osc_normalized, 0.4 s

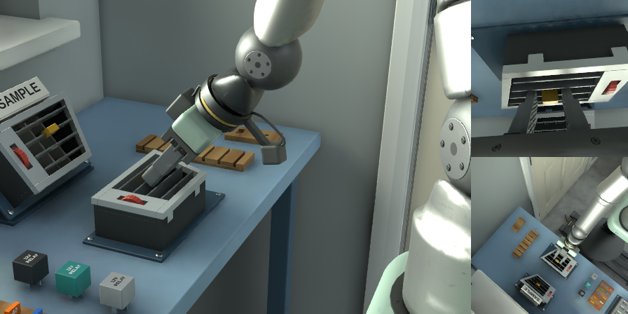R 461 -184 70, 64 0 -77, 0 100 0, 30. Base. Camera 40 609 487, 34 -85 -41, -93 -38 2

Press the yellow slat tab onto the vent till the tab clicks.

[-0.009, -0.023, 0.180, 0.002, 0.004, 0.000, 0.45, 0.000, 0.000, 0.000]
